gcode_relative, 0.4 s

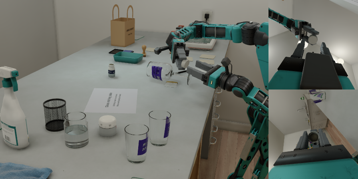R 484 -162 193, 36 90 -24, -8 -23 -97, 38. L 459 -111 184, 40 -90 18, 91 37 -17, 56. Camera 1206 875 557, -41 -84 -36, -90 43 1

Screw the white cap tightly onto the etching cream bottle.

T1 G91 G1 X0.0 Y0.0 Z0.0 A0.0 B0.0 C0.0 S35.3
T2 G91 G1 X7.1 Y-18.1 Z2.7
